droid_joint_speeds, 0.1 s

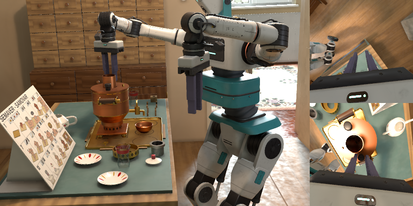R joints 106 44 -89 87 -78 103 -163, 499 -249 255, 0 0 -100, 47 -88 0, 31. L joints 120 50 -110 62 105 -102 -50, 530 433 286, 0 0 -100, 87 50 0, 31. Torso joints 330. Base. Camera 1266 1472 675, -48 -83 -28, -86 51 -4

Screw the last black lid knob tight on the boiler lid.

[0.00, 0.00, 0.00, 0.00, 0.00, 0.00, 0.00, 0.87, 0.00, 0.00, 0.00, 0.00, 0.00, 0.00, 0.00, 0.76, 0.000, 0.000, 0.000, 0.00]
